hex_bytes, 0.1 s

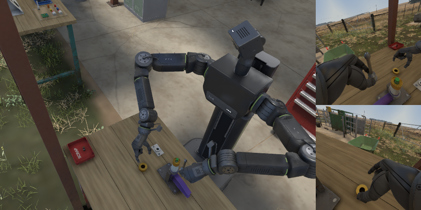R 28 1034 609, 33 87 -36, -75 0 -66, 39, tips 13 4 104, 13 74 106, 6 37 62, -9 34 55, -18 33 50. L 191 901 475, -22 88 41, 88 0 47, 7, tips 13 -25 104, 13 -52 105, 6 -38 53, -8 -36 47, -18 -35 43. Base. Camera 1930, 7 73 68, 100 -9 0

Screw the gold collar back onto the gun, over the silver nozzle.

7B580187680080080083D80080080080080080080080080080080080080080080082C82581C800800800FFF800800800800800800800800800800800800800800800800800800
